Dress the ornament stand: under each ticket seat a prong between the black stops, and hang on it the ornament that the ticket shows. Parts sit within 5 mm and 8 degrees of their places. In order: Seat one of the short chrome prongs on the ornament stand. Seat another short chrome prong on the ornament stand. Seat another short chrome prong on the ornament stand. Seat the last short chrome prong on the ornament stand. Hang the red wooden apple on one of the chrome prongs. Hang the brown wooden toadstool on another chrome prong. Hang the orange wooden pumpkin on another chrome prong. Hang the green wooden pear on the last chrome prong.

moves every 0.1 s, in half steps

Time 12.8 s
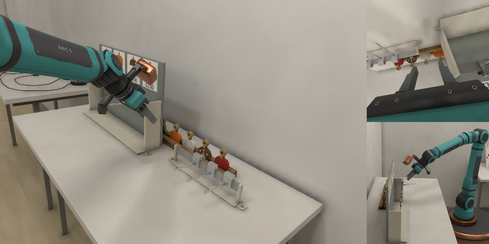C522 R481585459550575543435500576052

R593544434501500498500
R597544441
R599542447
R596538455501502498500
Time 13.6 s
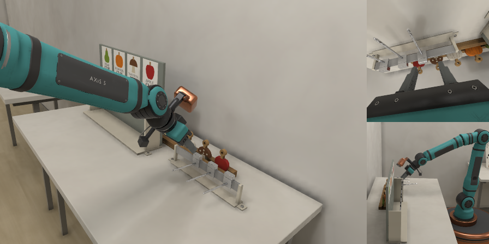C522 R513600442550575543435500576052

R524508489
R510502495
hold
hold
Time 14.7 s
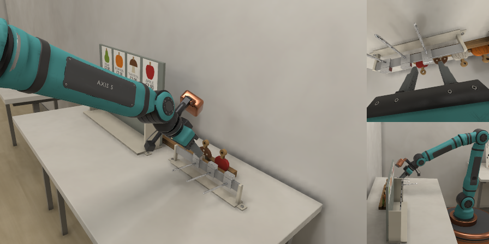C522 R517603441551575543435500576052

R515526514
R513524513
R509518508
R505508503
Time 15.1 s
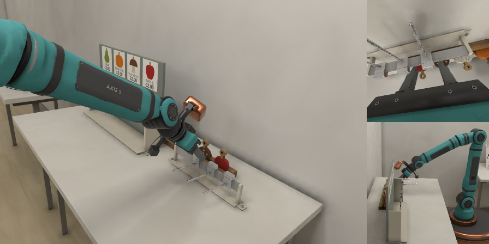C522 R520607444551575543435500576052

R502502501
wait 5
R498498499
hold
hold
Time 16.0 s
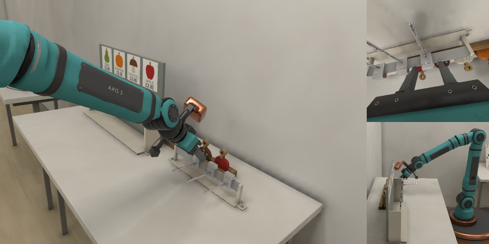C522 R520608444551575543435500576052

R498498499500500500460
R498498499500500500460
R498498499500500500460
R498498499500500500490
R498498499500500500490
R498498499500500500490
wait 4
R498490499
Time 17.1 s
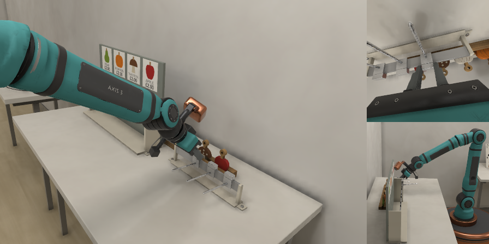C522 R520608444551575543435500576029

R498478499
R498456499
R497436498
R483420504
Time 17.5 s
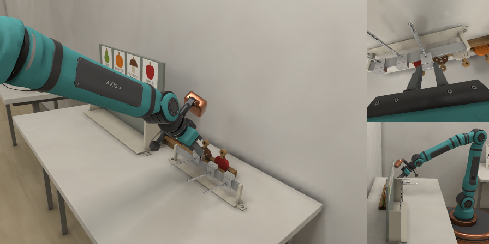C522 R520602444551575543435500576029

R461410513
R436410525
R416414534
R406420539
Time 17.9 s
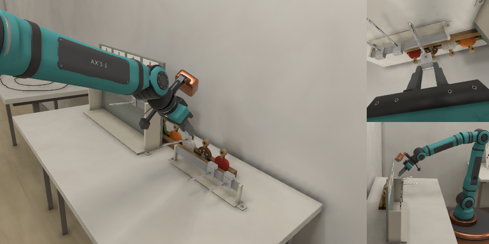C522 R510586448551575543435500576029

R400426540
R399426542
R398428544
R399432549499498502500
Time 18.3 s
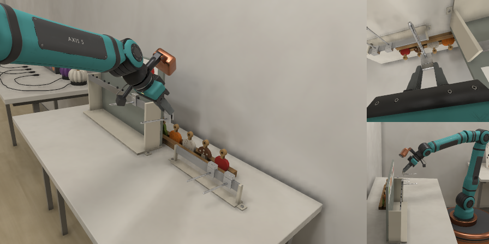C522 R492573456551575543436500576029

R400436555
R402444563
R404452571501500503500
R406462580
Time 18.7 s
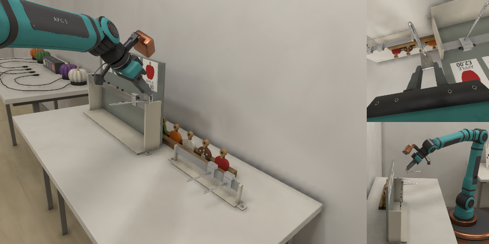C522 R474563467550575542435501576029

R410470587
R415482595499500502500
R423490600
R429502606
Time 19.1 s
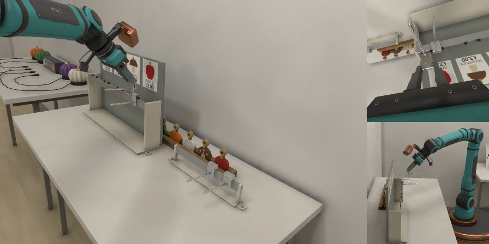C522 R459559484550576542436500577029

R435510608
R441516607
R445516603
R453516591
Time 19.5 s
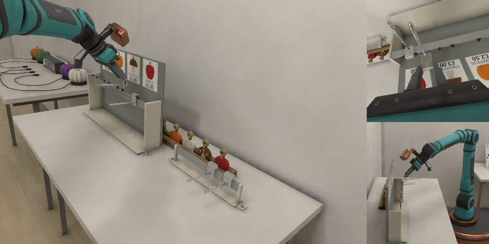C522 R447561504550576542436500576029

R462514573
R474510552
R483504534
R491500518499498502500
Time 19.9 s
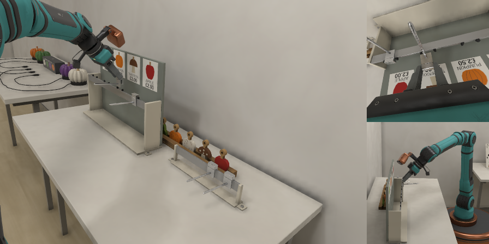C522 R442564516550576542435500576029

hold
hold
hold
hold
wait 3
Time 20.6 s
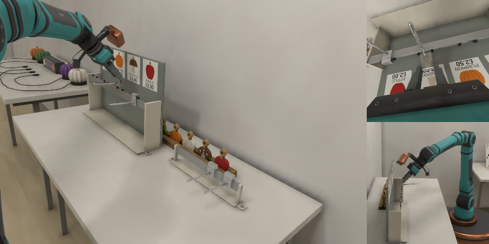C522 R441564517549577542435500576029

R501508498501500498500
R503520499
R503528499
R504526498
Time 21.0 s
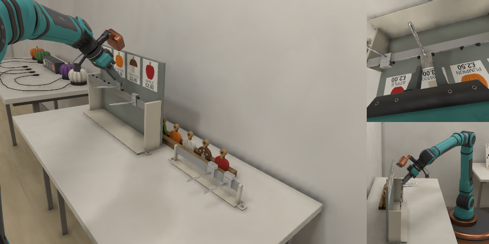C522 R441568517550576542435501576029

R502526497
R502528497
R501528498
R501526498
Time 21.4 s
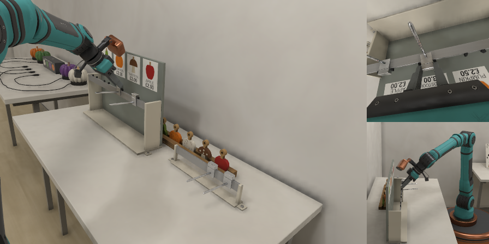C522 R442574517550576542435501576029

hold
hold
R499498497
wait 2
R501498498500500500523
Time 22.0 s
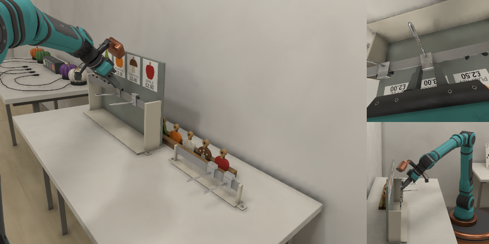C522 R442575517550576542435501576029

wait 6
R500498496
hold
R502496497
R502496497
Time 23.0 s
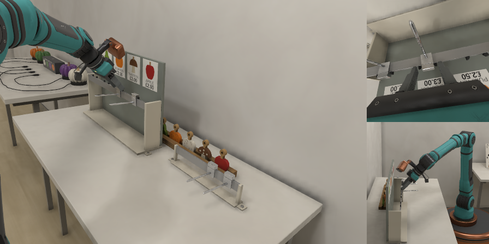C522 R442576517550576542435501576052

hold
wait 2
R497490493
R490480489
R487468475
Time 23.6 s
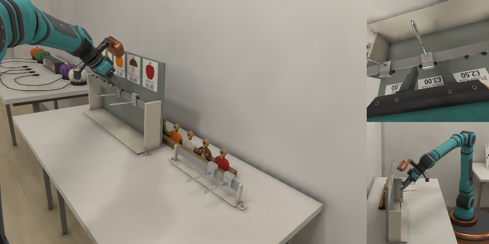C522 R441574516550576542435501576052

R490462456
R508466432
R536480411
R559496398
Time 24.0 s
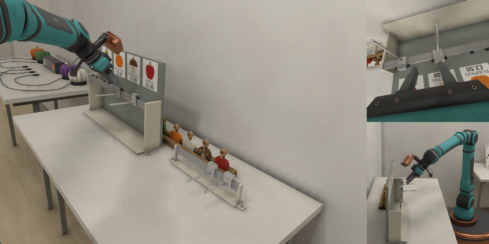C522 R444569504550576542435500576052

R569504390
R573506387501500498500
R573508387
R576512390
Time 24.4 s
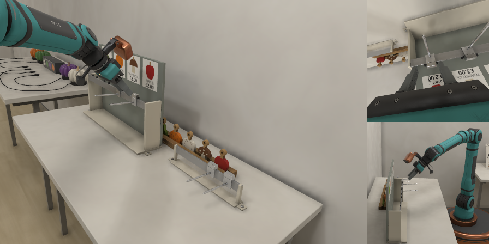C522 R457571484550575543435500576052

R580516395500502500500
R585518398
R587522402
R590526406
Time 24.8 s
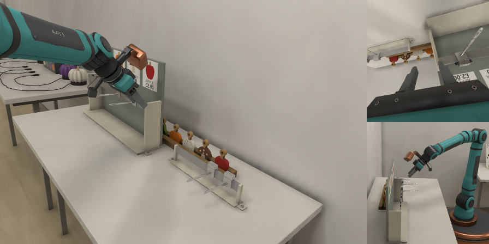C522 R472575465550575543435500576052

R591532411501500498500
R595536416
R599540421
R600544426
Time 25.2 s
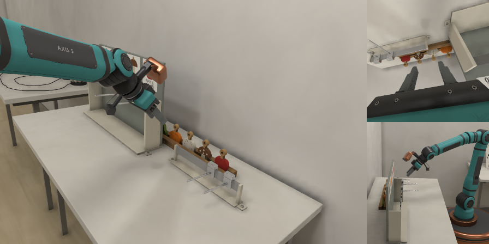C522 R490582450550575543435500576052

R601548432
R603550436
R605550437
R604548439
